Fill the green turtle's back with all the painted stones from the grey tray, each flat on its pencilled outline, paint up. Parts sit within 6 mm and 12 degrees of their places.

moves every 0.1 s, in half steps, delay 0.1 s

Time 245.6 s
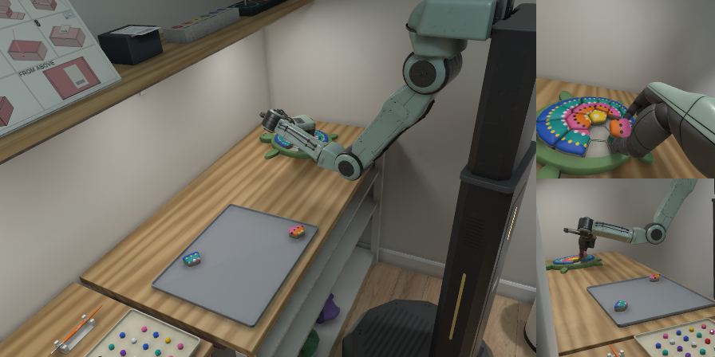C532 R524702649513590541587469539026t520524649i520585650m508554576r486552567e555673556

R520500536500538498500
R517500528500530498500
R512500521500520498500
R505500510500510498500
hold
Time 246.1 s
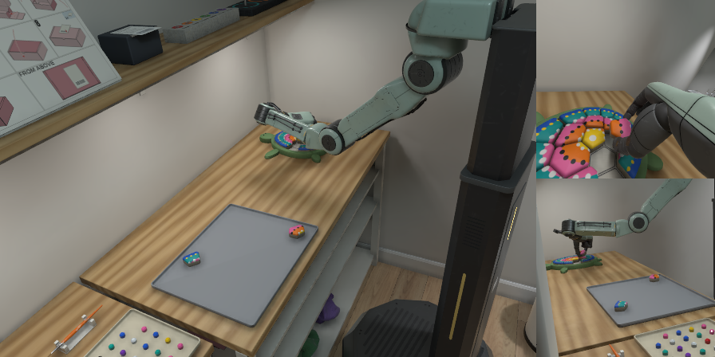C532 R529703657527590536594467513026t520524649i520585650m508554576r486552567e548661568

hold
R500498500
hold
hold
R500500500
R500508500502498502500
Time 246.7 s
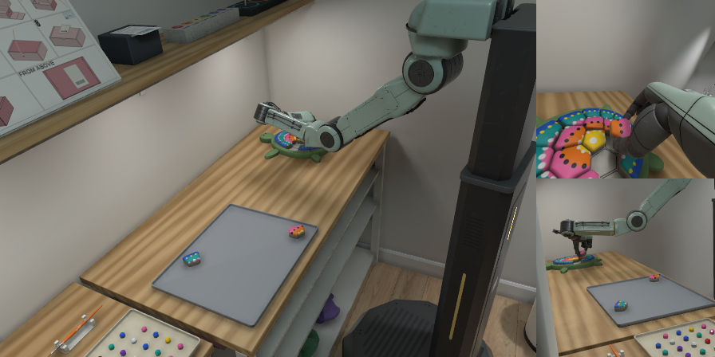C532 R530703657527590535594467512026t520524649i520585650m508554576r486552567e548661568

R502518500504496504500
R502524500504496504500t500516497
R500524500
R500520500500498502500
R500516498
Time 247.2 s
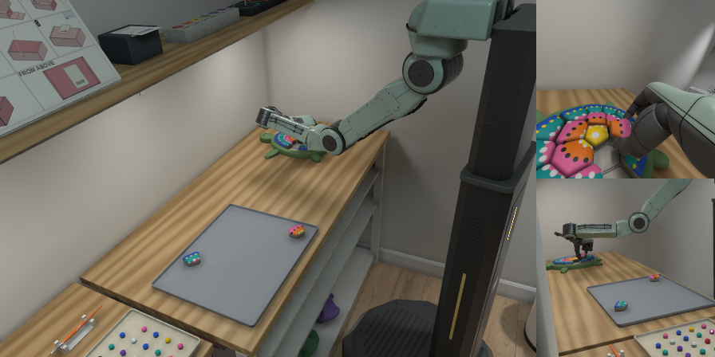C532 R530708657524589538594469514026t519524649i520585650m508554576r486552567e549663566

R500510500
R500506500
R500504500
hold
hold
